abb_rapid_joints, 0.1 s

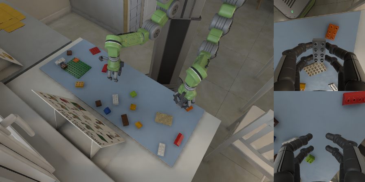R joints 44 -39 84 65 125 140 -83, 321 -436 96, -1 -1 -100, -96 27 0, 31, tips 19 -24 147, 18 24 147, -18 24 147, -18 -24 147. L joints -31 14 31 68 120 147 15, 494 -47 78, 0 0 -100, 72 69 0, 25, tips 19 19 146, 18 -21 146, -18 -21 146, -18 20 146. Torso joints 660. Base. Camera 1021 -367 919, -58 6 -81, 3 100 6
T_ROB_R: MoveAbsJ [44.2,-39.5,84.0,64.8,124.9,140.4,-83.0], vmax, fine, tool0;
T_ROB_R: g_MoveTo 31.5;
T_ROB_R: Set_thumb [18.5,-23.9,146.8];
T_ROB_R: Set_index [18.4,23.6,146.6];
T_ROB_R: Set_middle [-18.4,24.0,146.8];
T_ROB_R: Set_ring [-18.4,-23.7,146.7];
T_ROB_L: MoveAbsJ [-30.7,13.6,30.7,67.9,120.4,147.0,14.9], vmax, fine, tool0;
T_ROB_L: g_MoveTo 24.5;
T_ROB_L: Set_thumb [18.6,19.1,146.1];
T_ROB_L: Set_index [18.4,-21.5,146.0];
T_ROB_L: Set_middle [-18.4,-20.8,145.9];
T_ROB_L: Set_ring [-18.4,19.8,145.7];
Set_torso [659.7];
Set_base [0.0,0.0,0.0];

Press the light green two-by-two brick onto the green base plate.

T_ROB_R: MoveAbsJ [33.5,-39.1,81.3,67.5,125.5,140.8,-75.8], vmax, fine, tool0;
T_ROB_R: g_MoveTo 31.6;
T_ROB_R: Set_thumb [18.5,-24.0,146.8];
T_ROB_R: Set_index [18.4,23.7,146.6];
T_ROB_R: Set_middle [-18.4,24.1,146.7];
T_ROB_R: Set_ring [-18.4,-24.4,146.6];
T_ROB_L: MoveAbsJ [-30.7,13.6,30.7,68.0,120.5,146.9,14.9], vmax, fine, tool0;
T_ROB_L: g_MoveTo 9.9;
T_ROB_L: Set_thumb [18.5,-11.1,131.0];
T_ROB_L: Set_index [19.4,23.5,117.0];
T_ROB_L: Set_middle [-17.4,23.0,119.0];
T_ROB_L: Set_ring [-17.4,-21.3,122.7];
Set_base [0.1,0.1,0.0];
